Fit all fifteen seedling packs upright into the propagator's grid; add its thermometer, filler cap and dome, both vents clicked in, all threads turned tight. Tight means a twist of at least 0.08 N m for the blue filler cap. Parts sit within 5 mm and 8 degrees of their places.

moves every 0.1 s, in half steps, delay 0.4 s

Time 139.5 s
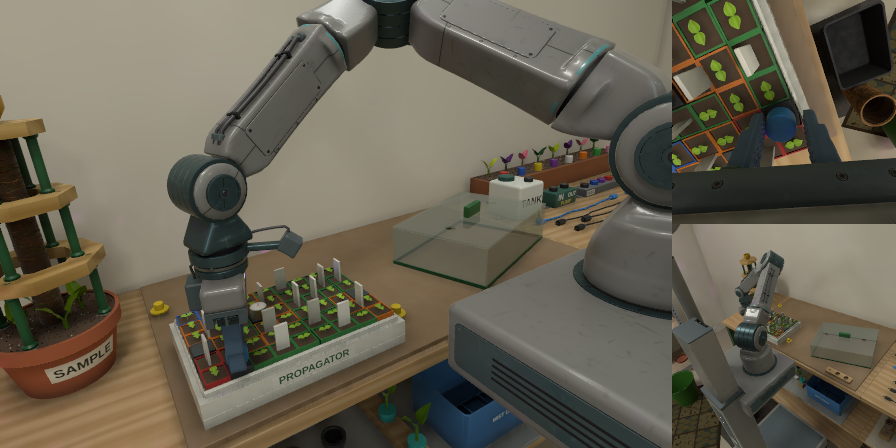C520 R466588364500600500530500405036e524481407

hold
R503500494498500498496
hold
hold
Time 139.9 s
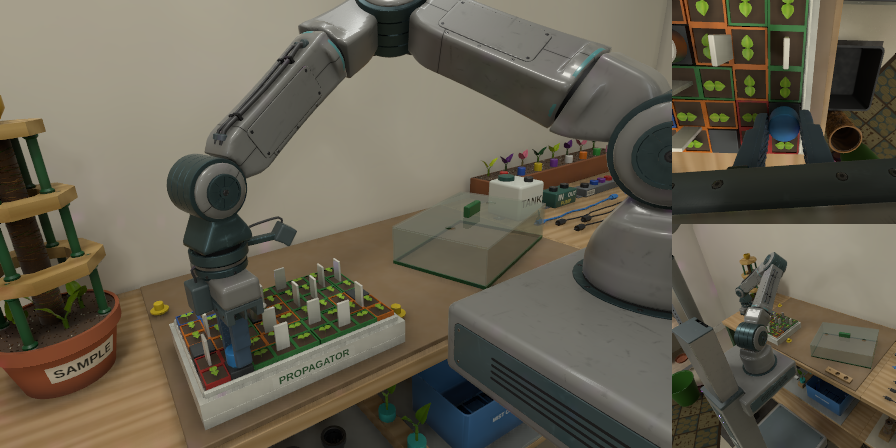C520 R465588365499600501558501419028e525484409

R503500494500528500504e500498498
R503500494498558500500
R503502494498588500500
R501502494500606500500
R501502496500616502500
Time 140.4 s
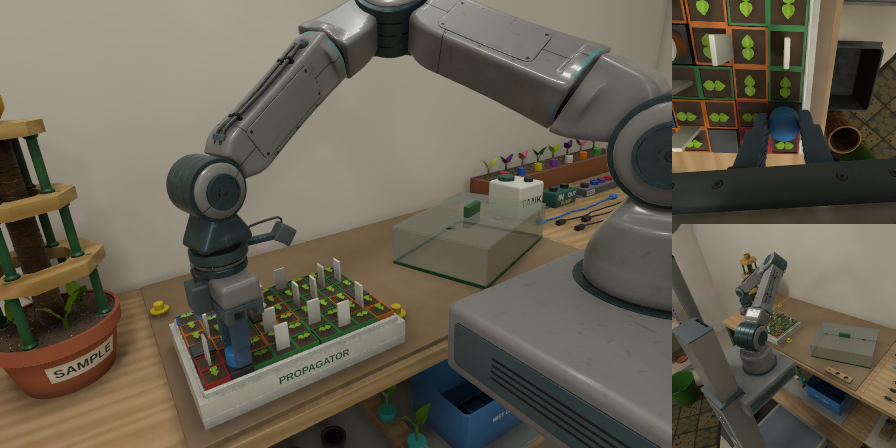C520 R465588365500600501558501419028e525484410

R501502496500620502500
R502502498500620502500
R502500498500620502500
R500500498498618502500
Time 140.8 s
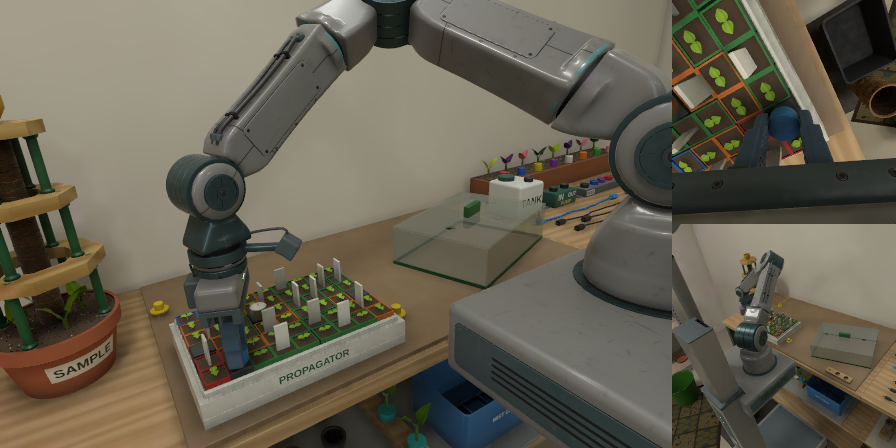C520 R465589365500600500500500400028e524481406

R500500500498618502500
R502500500500618502500
R502498500500620502500
R502498500500618502500
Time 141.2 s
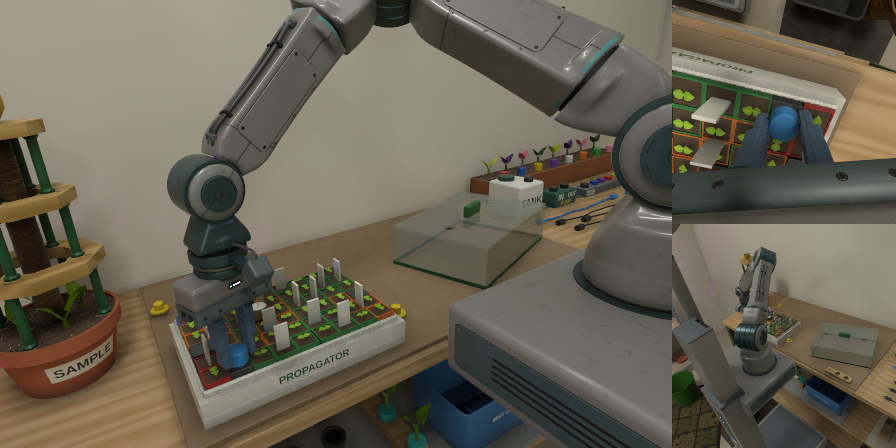C520 R465589364500600500427500432028e524475399

R502498502500618502500
R502498502500618502500
R504498501500618502500
R504496501500618502500
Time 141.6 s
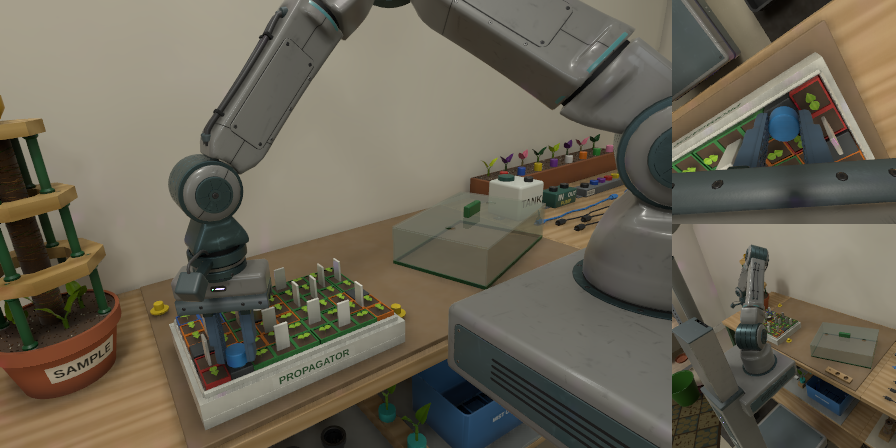C520 R465589364500600500400500507028e523470390

R504496501500618502500
R504496501502618502500
R506496501502618502500
R506496499500620502500
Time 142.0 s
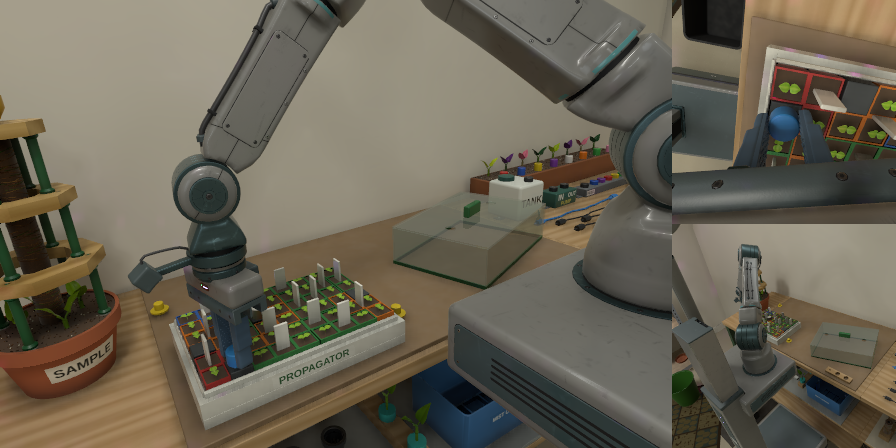C520 R465589364500600499436501577028e523466382

R506494499500620500500
R506494499500618500500
R506494497500618500500
R504494497498618500500
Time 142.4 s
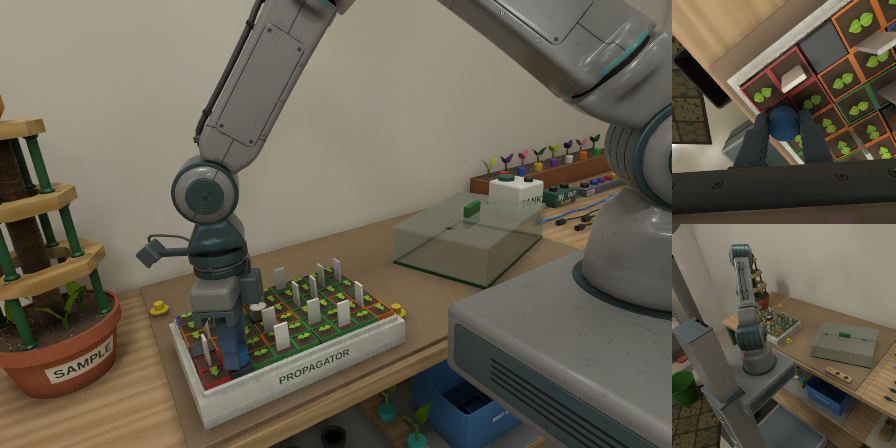C520 R465590364499600500512500599028e522464373

R504494497498618502500
R504494497498618502500
R501492496498618502500e503498463
R501492496498618502500
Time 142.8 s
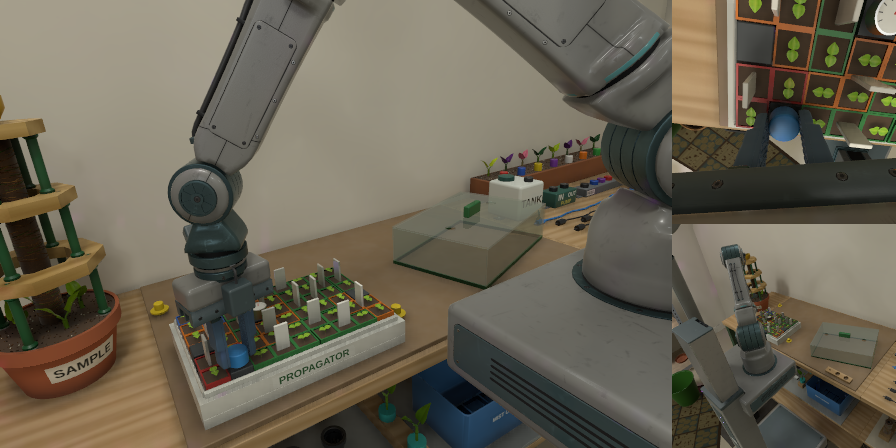C520 R466590364500600501581500559028e522463363

R499492496499618504500
R499492496499618504500
R499492496499616504500
R497492496501616504500
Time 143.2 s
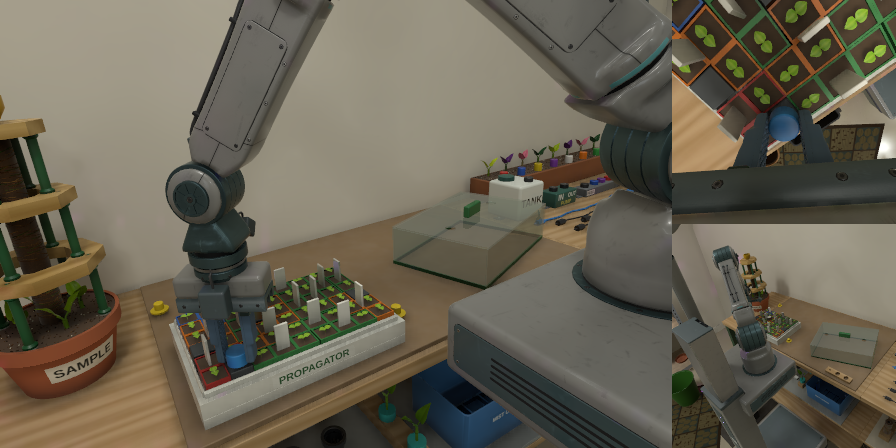C520 R466590365501600500598499482028e521463355

R497492496501618504500
R495490497501618504500
R495490497501614504500
R495490497501598504500e501522437
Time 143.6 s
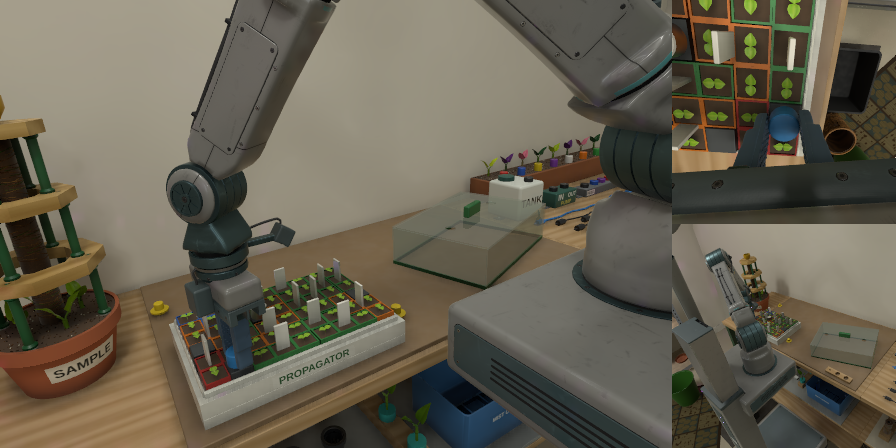C520 R466591364501600500555499416028e521464347

R495490497501580504500e502528427
R496490499500568502500e503540417
R495488497501554504500e502550415
R495488497501530504500e504536441
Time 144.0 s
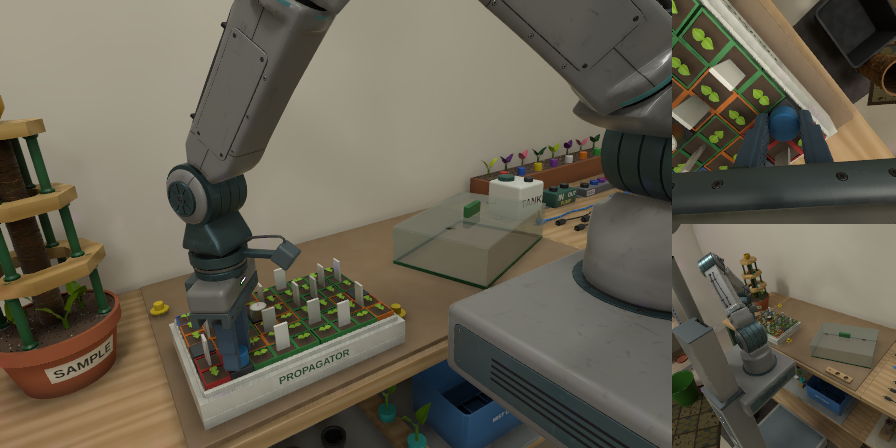C520 R466591364501600500478500402028e521467337

hold
hold
R495488497500500502510
R495488497500500502508
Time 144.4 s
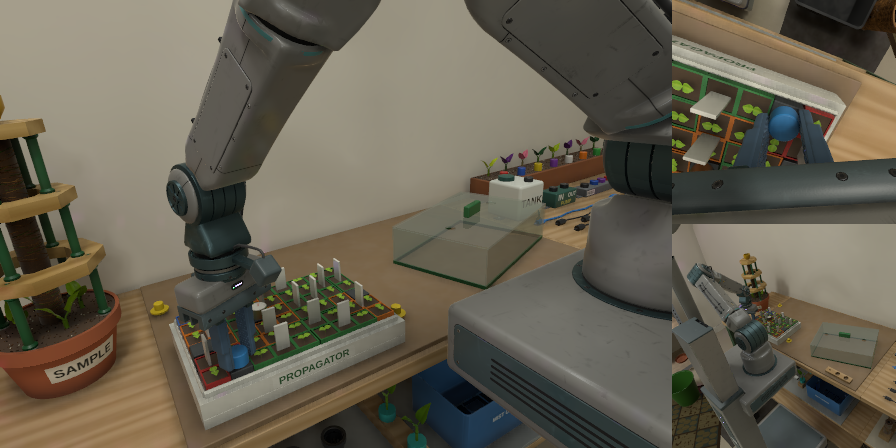C520 R466591364501600500442501419028e520476322

R498492500500498500500
R498498502500476500500
R500500502500448500500
R502500502500418500500
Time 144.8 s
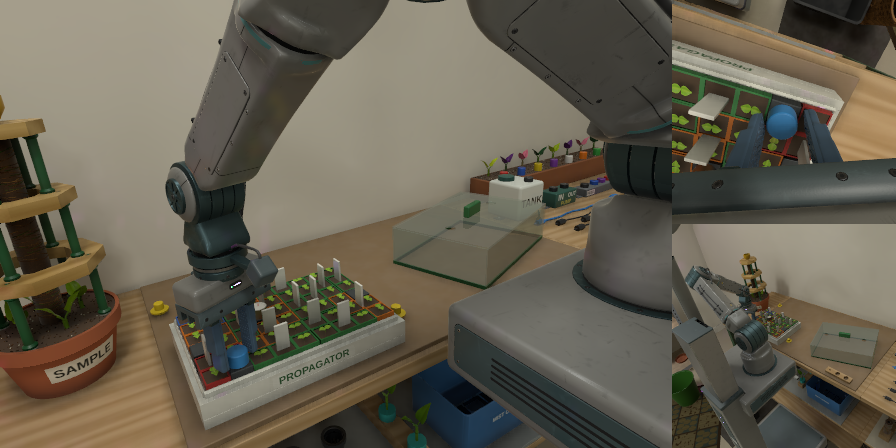C520 R466590364500600500439500421038e521478319

R502500502502396500500
R500500502502386500500
R502500500502382498500e501478536
R502500502502382498500
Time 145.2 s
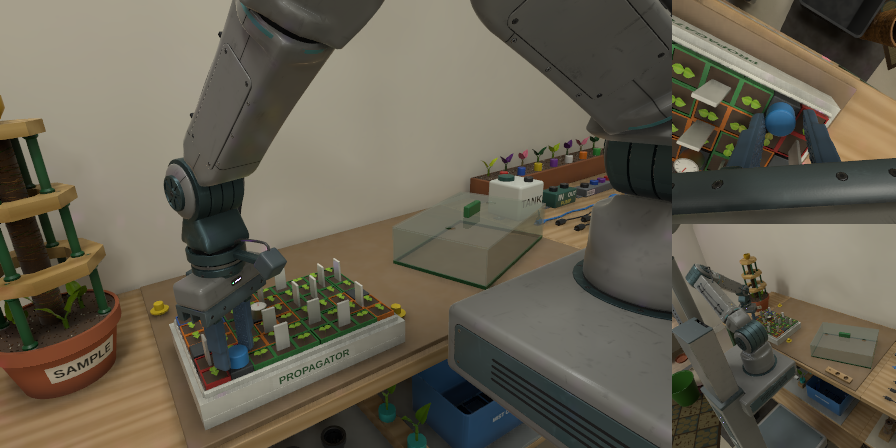C520 R466590364500600500453500412036e521476321

R502500500500382498500
R502500500500384498500
R500500502502384498500
R500500500502384500500
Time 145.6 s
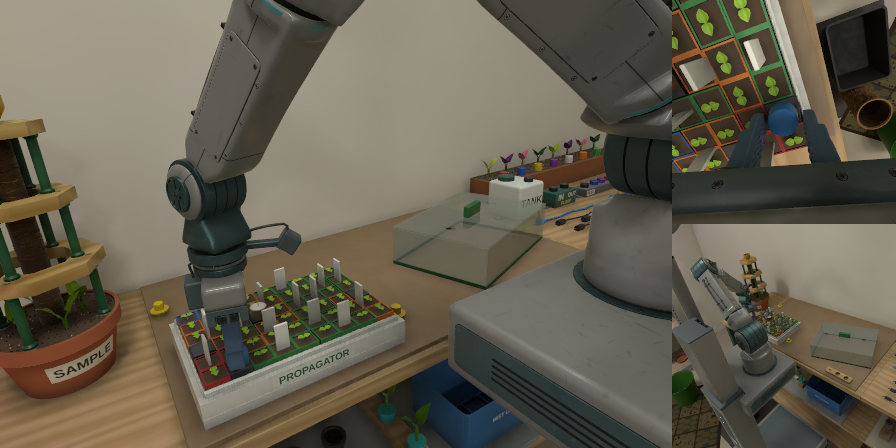C520 R466590364500600500537500407036e521471328

R500498502500384500500
R502500502500384498500
R502500502502382498500
R502502500502382498500e501492538
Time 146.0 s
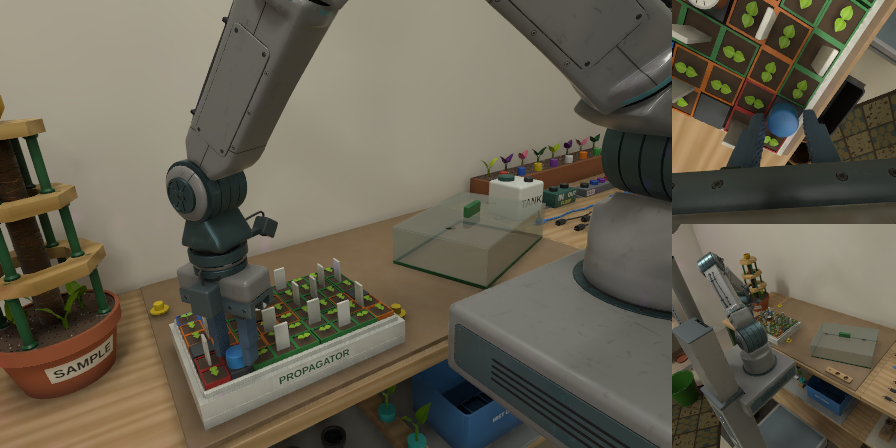C520 R466590364500600501593500464036e521467337

R502500502500384498500
R500500502500384498500
R500500502502384498500
R500500500502382500500
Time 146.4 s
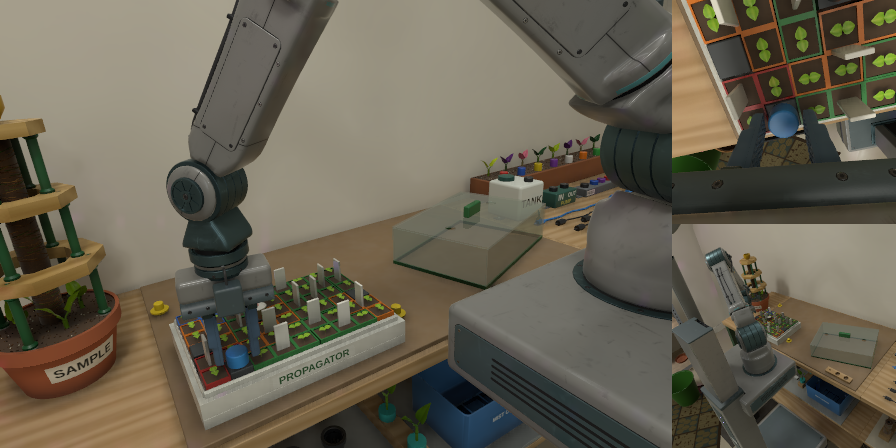C520 R466590364500600500590500545036e522464347

R500500500500382498500
R500500502500384498500
R500502502500384498500
R500502500502384500500
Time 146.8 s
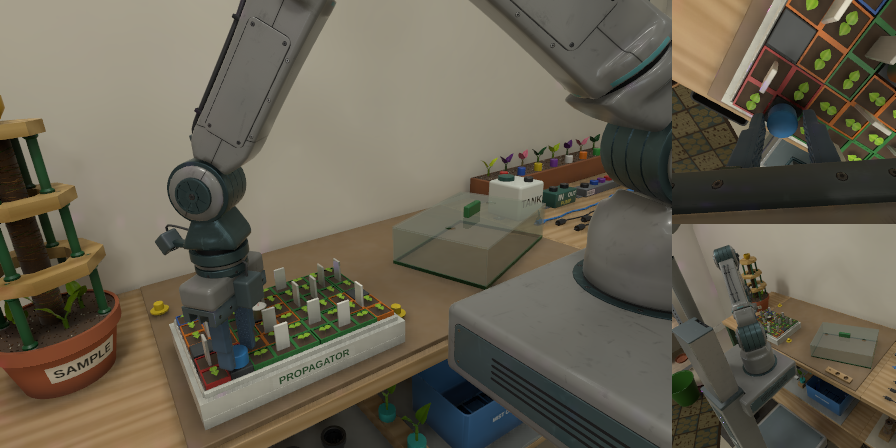C520 R466590364500600501528499596036e522463356

R500500500502384500500e501504536
R502500500500384498500
R502500500500382498500
R500502500500382498500
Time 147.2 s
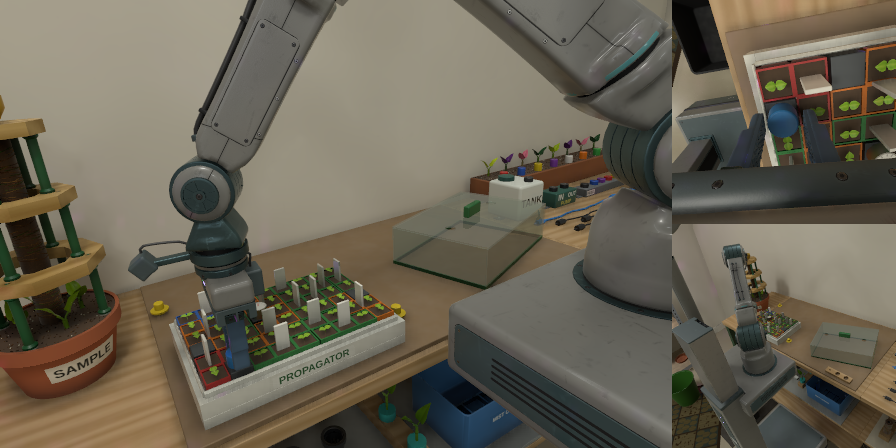C520 R466590365500600500448500586036e522463365

R500500498500384500500
R500500498502384498500
R500500500502384498500
R500502500500384498500e501516538
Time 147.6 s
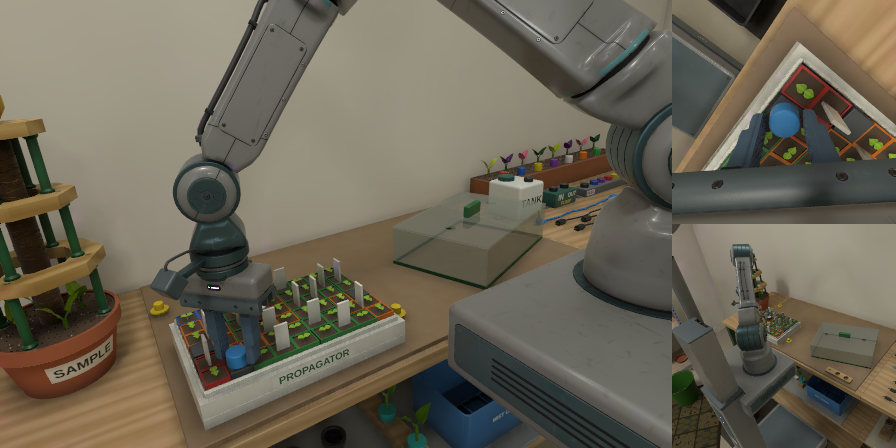C520 R466589365500600500402500520036e523464374

R500502500500388500489
R502500498500424500500
R502500498500468500500
R502500500
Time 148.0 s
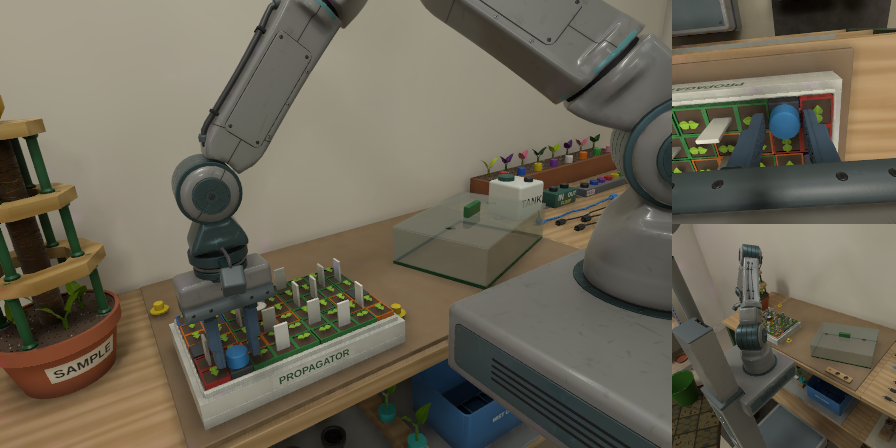C520 R466589364500600501418501442036e523467383

hold
R502500500500500498496
hold
hold
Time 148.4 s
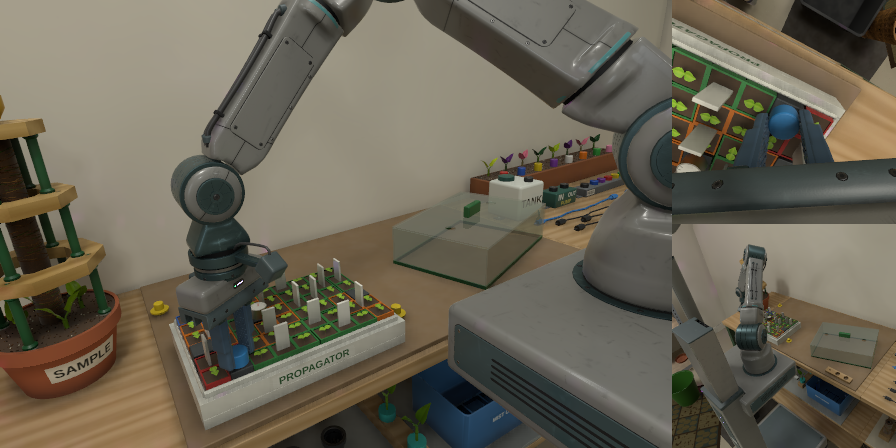C520 R465589364499600500451500413028e523469388

R502500500500528500504
R502500500500558500500
R502500500500588500500
R502500502500604502500
R502500502500614502500
R502500502498618502500
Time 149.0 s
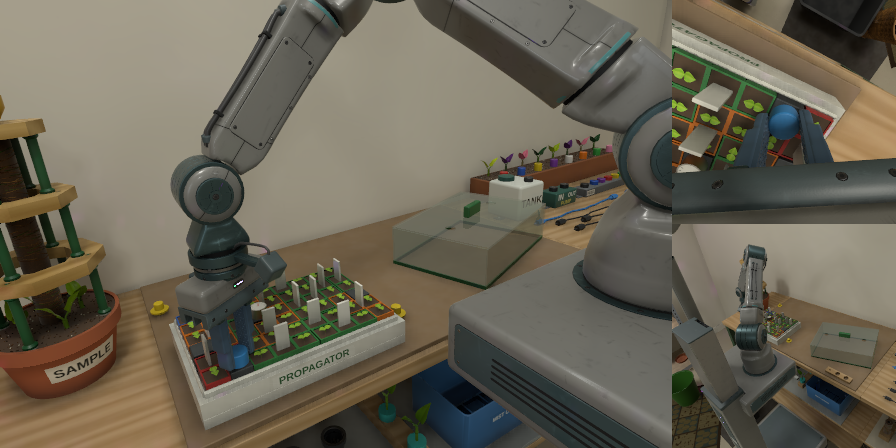C520 R465589364500600500446500416028e523468388

R502500502498618502500
R502500502500618502500
R502498502500618502500
R502498502500618502500
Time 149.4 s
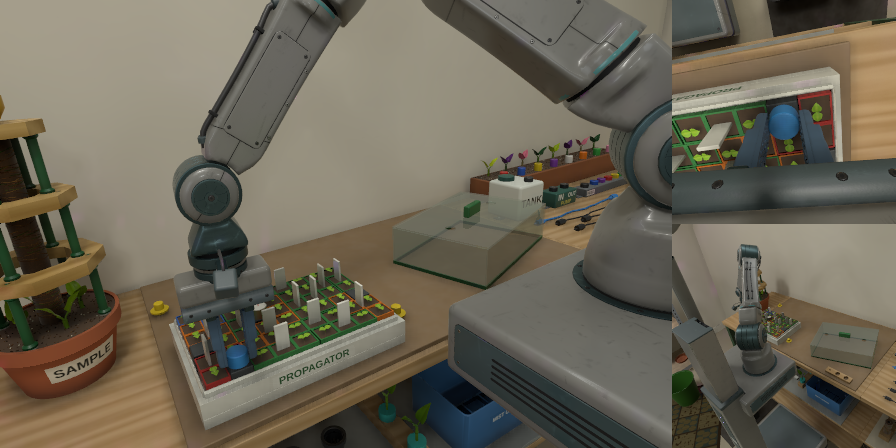C520 R466590364500600500405500468028e523466381

R502498502500616502500
R502498502500616502500e499492448
R502498502500618502500
R502496502500618502500
